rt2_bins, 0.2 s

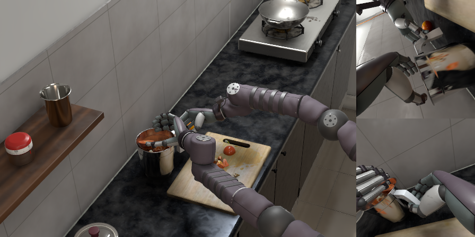R 881 -298 92, 30 83 -47, 94 -34 0, 14, tips 14 27 140, 21 55 140, 4 56 140, -13 55 136, -27 54 121. L 924 -189 160, 95 13 -30, -14 99 -4, 66, tips 15 -1 140, 21 -82 141, 4 -82 141, -12 -83 136, -27 -85 120. Camera 113 1130 1364, 38 -71 -59, -90 -44 -5

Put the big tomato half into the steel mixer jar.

0 128 128 128 128 128 128 255 128 128 128 128 128 128 128 128 128 128 128 128 128 128 128 108 129 147 128 128 128 109 128 128 128 128 128 128 128 128 128 128 128 128 128 128 128
